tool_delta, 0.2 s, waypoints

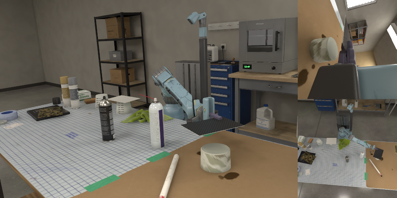R 264 365 1098, 39 0 -92, 0 -100 0, 0. Base. Camera 521, -2 23 97, 100 7 0

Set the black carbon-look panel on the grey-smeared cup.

R493474522499498499499 B500500500
